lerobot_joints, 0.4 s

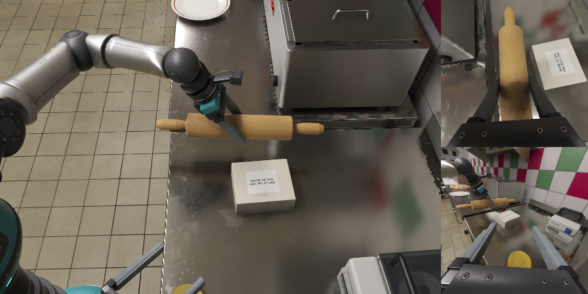R joints 14 11 -9 139 -124 76 -16, 382 22 179, 52 83 -22, 85 -53 1, 80. L joints 19 78 -10 109 -114 73 28, 446 406 87, 53 6 -84, 11 -99 -1, 56. Torso joints 221. Camera 493 -213 829, -9 60 -80, 99 14 -1
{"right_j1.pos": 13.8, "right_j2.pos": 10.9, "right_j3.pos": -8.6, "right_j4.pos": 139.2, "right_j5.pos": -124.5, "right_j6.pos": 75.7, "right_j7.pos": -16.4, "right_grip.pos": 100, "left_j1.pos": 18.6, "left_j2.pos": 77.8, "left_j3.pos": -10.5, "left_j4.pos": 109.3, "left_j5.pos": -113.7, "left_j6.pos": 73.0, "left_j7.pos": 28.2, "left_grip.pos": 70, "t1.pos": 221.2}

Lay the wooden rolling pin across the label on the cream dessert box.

{"right_j1.pos": 13.7, "right_j2.pos": 11.0, "right_j3.pos": -8.5, "right_j4.pos": 139.2, "right_j5.pos": -124.4, "right_j6.pos": 75.7, "right_j7.pos": -16.4, "right_grip.pos": 100, "left_j1.pos": 21.2, "left_j2.pos": 76.5, "left_j3.pos": -11.3, "left_j4.pos": 109.6, "left_j5.pos": -114.4, "left_j6.pos": 75.0, "left_j7.pos": 28.5, "left_grip.pos": 58, "t1.pos": 221.3}
